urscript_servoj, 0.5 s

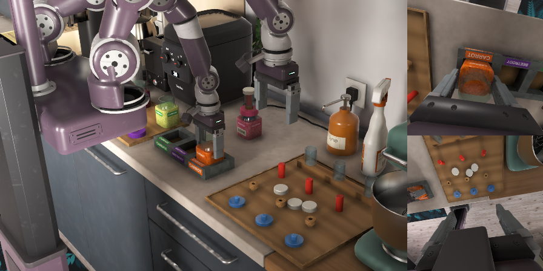R joints 30 19 16 110 0 35 -30, 371 -368 319, 0 0 -100, 0 -100 0, 94. L joints -33 64 20 80 2 17 30, 410 -39 68, -1 0 -100, 1 100 0, 75. Torso joints 963. Base. Camera -495 -1311 914, 51 73 -46, 81 -59 -5
servoj([0.5203, 0.3378, 0.2813, 1.9119, -0.0004, 0.6112, -0.5202]) # right
rq_move(0) # right
servoj([-0.5709, 1.1110, 0.3417, 1.3924, 0.0345, 0.3011, 0.5282]) # left
rq_move(52) # left
set_torso([0.963])
set_base([0.000, 0.000, 0.0000])

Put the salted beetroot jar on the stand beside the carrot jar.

servoj([0.5192, 0.3368, 0.2812, 1.9127, -0.0008, 0.6113, -0.5187]) # right
servoj([-0.5545, 0.9222, 0.3464, 1.5306, 0.0040, 0.3495, 0.5411]) # left
set_base([0.000, 0.000, 0.0001])
